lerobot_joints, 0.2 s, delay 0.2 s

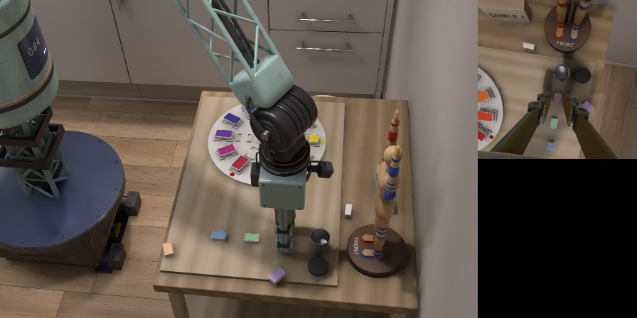R joints 31 63 79 0 38 -31, 825 -468 40, 0 0 -100, 0 -100 0, 33. Torso joints 155. Camera 903 -1215 1129, -14 65 -75, 99 14 -6
{"j1.pos": 30.5, "j2.pos": 62.7, "j3.pos": 79.3, "j4.pos": 0.2, "j5.pos": 38.1, "j6.pos": -30.8, "grip.pos": 19, "t1.pos": 154.8}

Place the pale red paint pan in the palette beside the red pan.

{"j1.pos": 30.5, "j2.pos": 62.8, "j3.pos": 79.2, "j4.pos": 0.2, "j5.pos": 38.1, "j6.pos": -30.8, "grip.pos": 8, "t1.pos": 154.8}
